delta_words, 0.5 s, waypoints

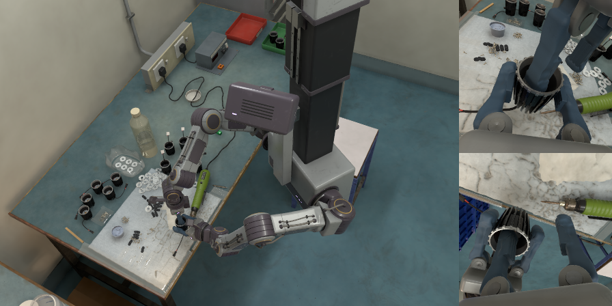R -305 1491 864, 0 100 1, -15 -1 99, 46. L -304 1508 837, -83 26 49, 51 0 86, 42. Base. Camera 1632, -7 79 61, 100 8 0

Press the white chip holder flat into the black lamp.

R right 1 down 7 away 1 tipnear 1 L right 0 close 6 B500500500
